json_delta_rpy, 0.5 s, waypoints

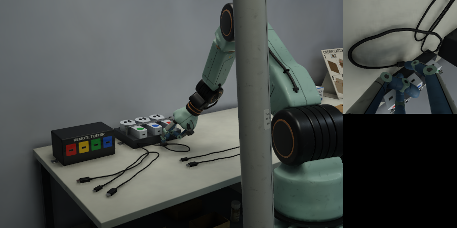R 616 -98 30, 48 35 -81, 65 48 59, 31, tips 0 28 102, 18 11 147, -18 11 146. Base. Camera -467 661 525, 78 -56 -29, -58 -82 1

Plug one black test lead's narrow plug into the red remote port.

{"arm": {"position": {"x": 2.2, "y": 2.3, "z": -22.1}, "rotation": {"roll": 0.0, "pitch": -0.2, "yaw": -0.3}, "thumb": {"thumb_x": 0.0, "thumb_y": 0.0, "thumb_z": 0.8}, "index": {"index_x": 0.0, "index_y": 0.0, "index_z": -0.1}, "middle": {"middle_x": -0.1, "middle_y": 0.0, "middle_z": 0.0}}, "base": {"forward": -0.1, "left": -0.1, "turn_left": 0.0}}
